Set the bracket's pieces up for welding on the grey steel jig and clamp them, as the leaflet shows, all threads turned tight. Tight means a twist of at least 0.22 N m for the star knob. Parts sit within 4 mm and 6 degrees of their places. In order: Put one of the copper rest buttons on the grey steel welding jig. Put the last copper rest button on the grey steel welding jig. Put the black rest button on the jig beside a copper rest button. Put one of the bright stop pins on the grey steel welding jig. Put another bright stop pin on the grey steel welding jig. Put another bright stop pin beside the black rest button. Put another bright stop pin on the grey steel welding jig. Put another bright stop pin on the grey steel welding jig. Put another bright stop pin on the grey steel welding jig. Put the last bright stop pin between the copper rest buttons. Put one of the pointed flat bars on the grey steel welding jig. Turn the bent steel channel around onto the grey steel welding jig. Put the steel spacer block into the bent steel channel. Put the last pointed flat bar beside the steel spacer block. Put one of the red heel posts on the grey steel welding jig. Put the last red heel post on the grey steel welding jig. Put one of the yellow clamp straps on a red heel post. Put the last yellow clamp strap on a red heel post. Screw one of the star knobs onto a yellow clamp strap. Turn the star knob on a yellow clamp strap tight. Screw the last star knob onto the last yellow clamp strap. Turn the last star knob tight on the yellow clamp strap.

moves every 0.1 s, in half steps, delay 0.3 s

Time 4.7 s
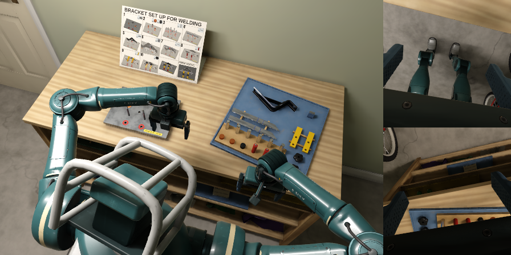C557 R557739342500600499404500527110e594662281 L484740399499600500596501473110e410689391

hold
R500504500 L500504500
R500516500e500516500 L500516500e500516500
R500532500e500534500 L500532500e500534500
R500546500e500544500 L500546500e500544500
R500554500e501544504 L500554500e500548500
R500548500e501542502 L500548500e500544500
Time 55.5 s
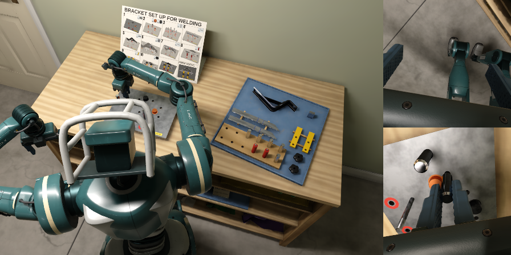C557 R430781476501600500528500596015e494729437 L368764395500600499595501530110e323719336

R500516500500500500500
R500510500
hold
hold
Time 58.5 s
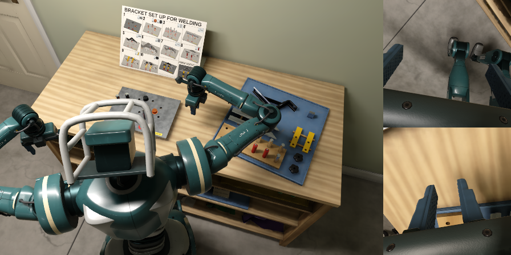C557 R511774448499600499539501592028e573728406 L368764395500600499595500530110e323719336

R619504460499506498500e529488390
R618504460499506498500e518492397
R614506461500504500500e508492406
R603512466500504500500e503492422
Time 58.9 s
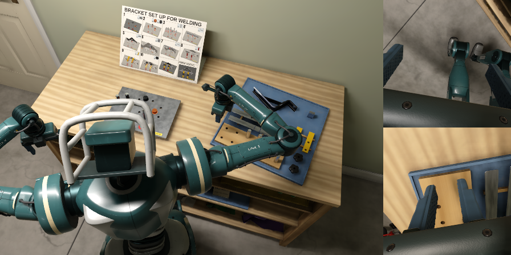C557 R537774439499600499542501591028e585724381 L368764395500600499595500530110e323719336

R570528476
R536544488
R513548496
R504538501
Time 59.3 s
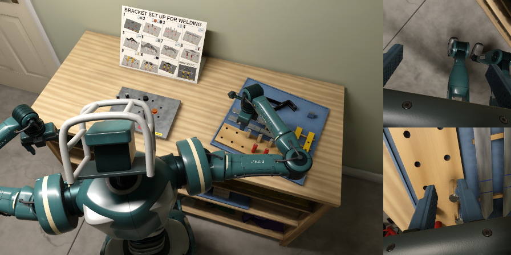C557 R561776430499600500545501589028e587722360 L368764395500600499595501530110e323719336

R500520500
hold
R500500500
hold
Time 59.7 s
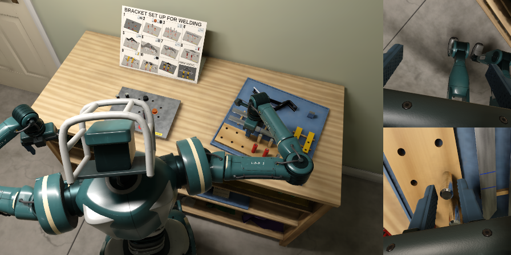C557 R566785429499600499545501589028e587721357 L368764395500600499595501530110e323719336

R500500500500502500472
hold
hold
hold
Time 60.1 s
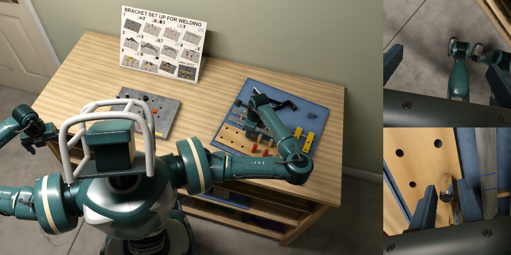C557 R566786429499600500546501589028e587721357 L368764395500600499595501530110e323719336

hold
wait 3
R500480500
R498458501
R495434504e501508502
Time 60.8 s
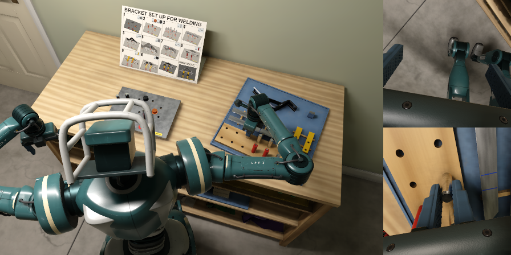C557 R566786429499600500546501589015e587721357 L368764395500600499595501530110e323719336

R487418506
R459420518
R425436530498498501500
R399462539498496501500
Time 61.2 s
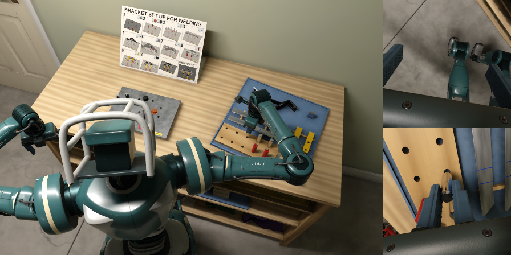C557 R566777429499600500546500589015e587722357 L368764395500600499595501530110e323719336

R386486545500494500500
R380496547500494500500
R380496547500494500500
R380496547500494500500
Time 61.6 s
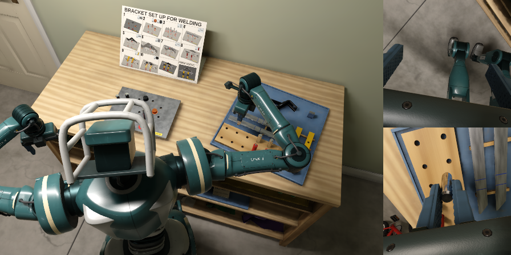C557 R552764435499600499545501589015e587723370 L368764395500600499595501530110e323719336

R380496547500494500500
R383496548501494502500e431506609
R381496549e419500602
R380494547502496499500
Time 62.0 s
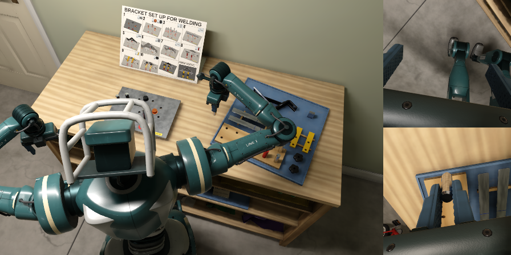C557 R525763445500600499541501591015e579725396 L368764395499600499595501530110e323719336

R382496546502494499500
R382496546501494502500
R380496547501494502500e397478561 Le500502500
R381494549502494499500e390470552
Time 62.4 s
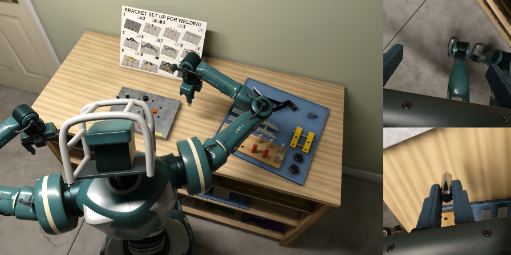C557 R499762456500600499538501593015e561726419 L368764395499600499595501530110e323719336

R381494549502494499500e387476541
R383496548502494501500e380486532
R385500548502494501500
R396522542502494501500
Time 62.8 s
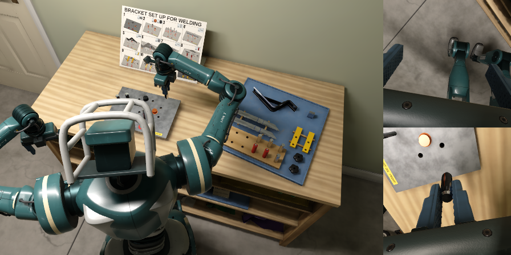C557 R473761466501600498533501594015e538723434 L368764395499600499595501530110e323719336

R414552535
R451572524501498502500
R482578511501498502500
R501564504
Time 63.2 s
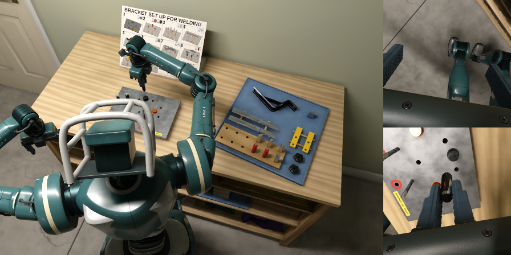C557 R448763476501600499529501596015e511721439 L368764395499600499595501530110e323719336

R505544503
R502522501
hold
hold
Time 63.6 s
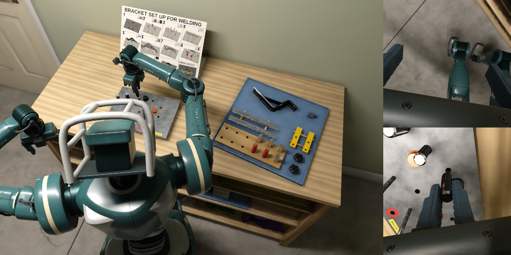C557 R441778479500600499528501596015e504728439 L368764395500600499595501530110e323719336

R502502501
R502506501500498500500
R502510499
R502512499
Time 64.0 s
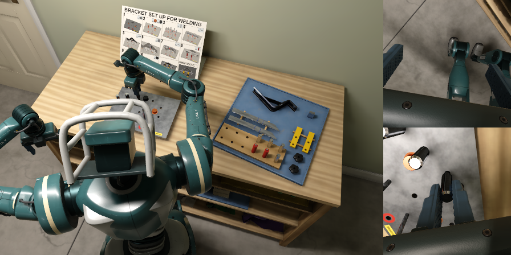C557 R442781479500600499528501596015e505729439 L368764395500600499595501530110e323719336

R500516500
R500516500502500499500
R500510500
hold
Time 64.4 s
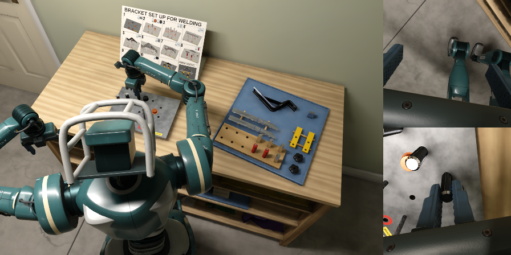C557 R442783479500600499527501596015e505730439 L368764395500600499595501530110e323719336

hold
R500502500500500500510
hold
hold
hold
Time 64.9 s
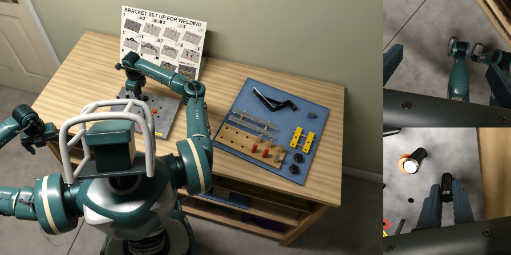C557 R442785479500600500527500596015e505731439 L368764395500600499595501530110e323719336

hold
hold
R502480499
R506460498
R523444491
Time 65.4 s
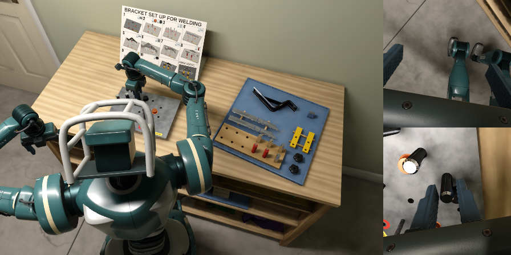C557 R442785479500600500527500596025e505731439 L368764395500600499595501530110e323719336

R546440480499502498503
R579458471500504500500
R603484460500504500500
R616498454498504501500
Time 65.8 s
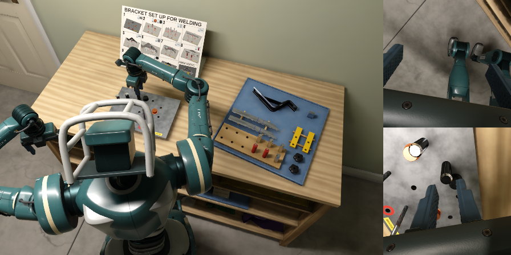C557 R446776478500600500527500596026e508728439 L368764395500600499595501530110e323719336

R619502451498504499500
R619506451498506499500
R617506452498506501500
R617504452498506501500
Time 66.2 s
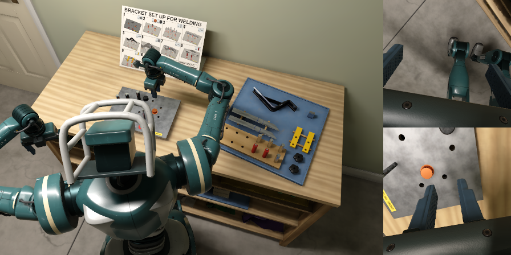C557 R468772469500600501531499595028e531727436 L368764395500600499595500530110e323719336

R619506451
R619506451498504499500
R619504451498506499500
R619504451499506498500
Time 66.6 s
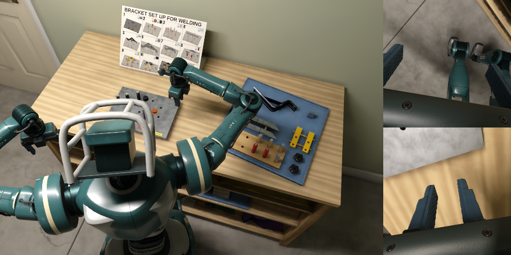C557 R494773458500600500534500594028e556728424 L368764395500600499595500530110e323719336

R617506452500504500500
R617504452498504501500
R619504451498506499500
R618504454499506498500
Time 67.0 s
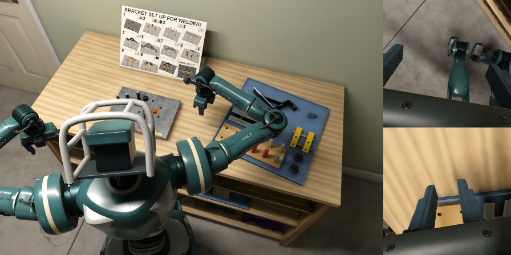C557 R519774447500600500538500593028e575727403 L368764395500600499595500530110e323719336

R617504452500504500500e524492387
R619504451498504501500
R616504454499506498500
R612506453499506498500
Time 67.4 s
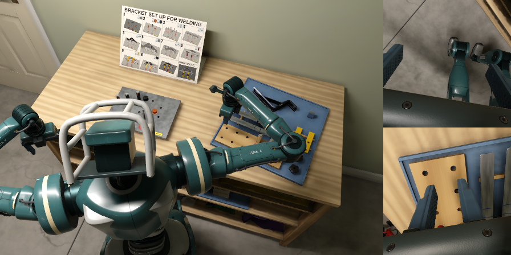C557 R545774437500600500541500591028e586723377 L368764395500600499595501530110e323719336

R601512459
R571528471499502498500e496502455
R537544485499502498500
R515546496
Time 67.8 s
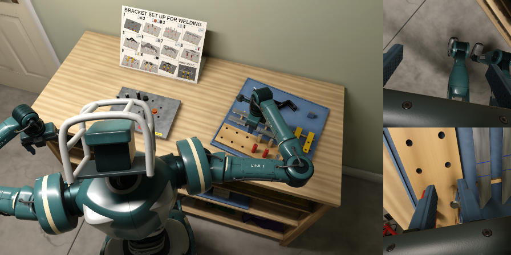C557 R570776426500600500545500589028e587722355 L368764395500600499595501530110e323719336

R504538499
R498522501
hold
hold
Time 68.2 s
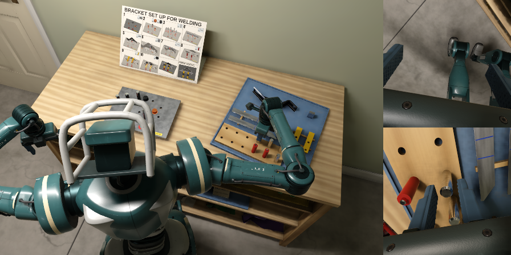C557 R577784423500600499546500589028e586722349 L368764395500600499595501530110e323719336

hold
R500500500500500500472
hold
hold
hold
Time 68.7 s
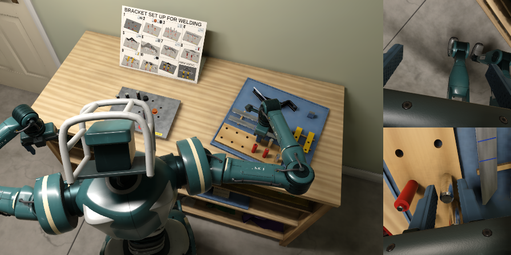C557 R577786423500600500546500589028e586722349 L368764395500600499595501530110e323719336

hold
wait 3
R500480500
R500458500
R498436501
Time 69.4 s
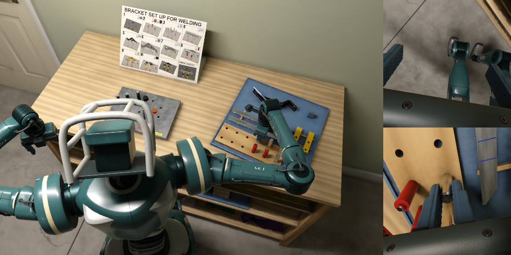C557 R577786423500600500546500589015e586722349 L368764395500600499595501530110e323719336

R489420505e502506506
R461422517
R432434532500496500500
R406460542
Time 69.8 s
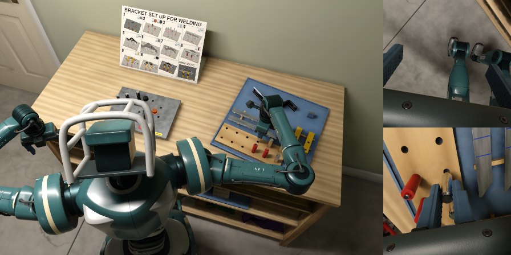C557 R577778423500600500546500589015e586721349 L368764395500600499595501530110e323719336

R391484548498496501500
R386496551499494502500
R384498552501494502500
R385496550500494500500
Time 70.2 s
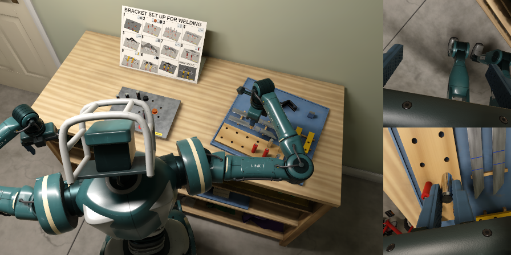C557 R564764429501600500544500590015e587722359 L368764395500600499595501530110e323719336

R385496550500494500500
R386496551501494502500
R386494551
R386494551502496501500e432506605
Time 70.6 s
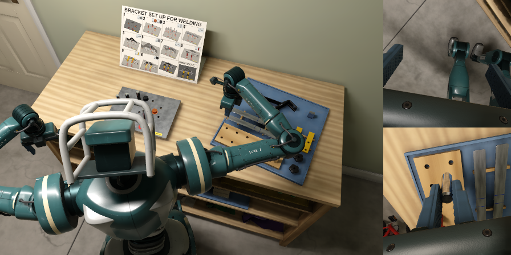C557 R539763441501600499540501592015e584724384 L368764395499600499595501530110e323719336

R383496550502494499500e422502599
R385496550500494500500e414500591
R386496551501494502500
R386496551501494502500e404492571
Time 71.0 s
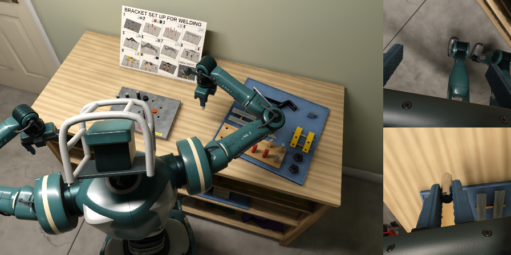C557 R514762452500600499537501593015e571727409 L368764395499600499595501530110e323719336

R386496551500494500500e399476560 Le499498498
R386496551502494499500e396478551
R388500551502494501500e391488542
R403526545
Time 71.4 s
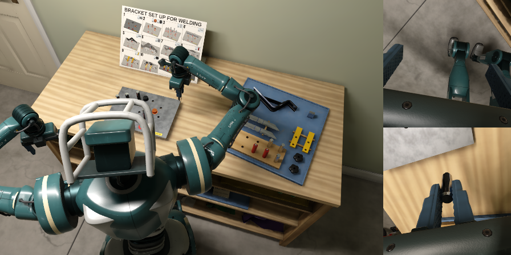C557 R488761463500600498533501595015e551726427 L368764395499600499595501530110e323719336

R423554537502496501500
R456572521
R486576508
R501564504
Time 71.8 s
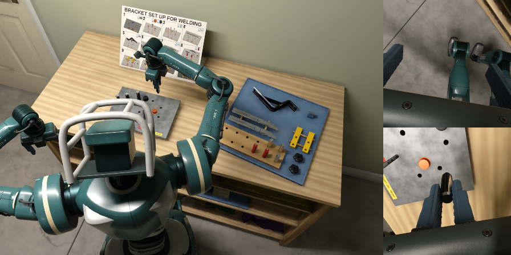C557 R464763474501600499529501596015e527723437 L368764395500600499595501530110e323719336

R502542501
R500520500
R500506500
hold
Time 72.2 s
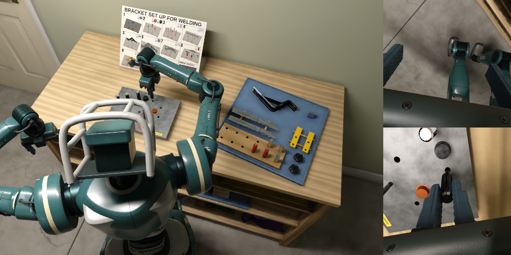C557 R458778477500600499528501596015e522730438 L368764395500600499595501530110e323719336

hold
R502502499
R502506499499500498500
R500510500
R500514500
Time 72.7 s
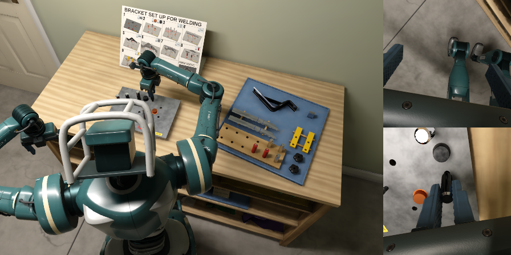C557 R458781477500600500528500596015e522731438 L368764395500600499595501530110e323719336

R500516500
R500516500
R500510500
hold
